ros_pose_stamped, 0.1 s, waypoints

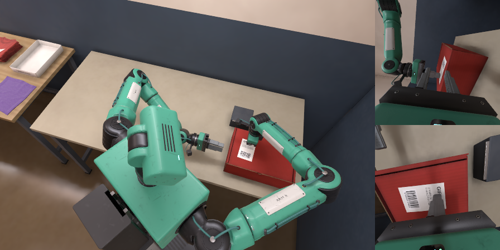R 600 -60 946, 2 2 -100, 87 49 3, 0. L 459 17 967, 49 -87 -2, -2 1 -100, 37. Base. Camera -42 -256 2019, 38 39 -84, 73 -68 1
right_pose: {position: {x: 0.5998, y: -0.0604, z: 0.9458}, orientation: {x: 0.506, y: 0.863, z: 0.014, w: 0.001}}
right_gripper: {position: 0.0000}
left_pose: {position: {x: 0.4595, y: 0.0173, z: 0.9669}, orientation: {x: -0.185, y: 0.690, z: -0.678, w: 0.171}}
left_gripper: {position: 0.0371}
base: {forward: 0.0000, left: 0.0000, turn_left: 0.000}

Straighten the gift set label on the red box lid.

right_pose: {position: {x: 0.5999, y: -0.0604, z: 0.9448}, orientation: {x: 0.509, y: 0.861, z: 0.014, w: 0.001}}
right_gripper: {position: 0.0012}
left_pose: {position: {x: 0.4346, y: 0.0557, z: 0.9791}, orientation: {x: -0.181, y: 0.689, z: -0.681, w: 0.170}}
left_gripper: {position: 0.0695}
base: {forward: -0.0001, left: -0.0001, turn_left: 0.001}
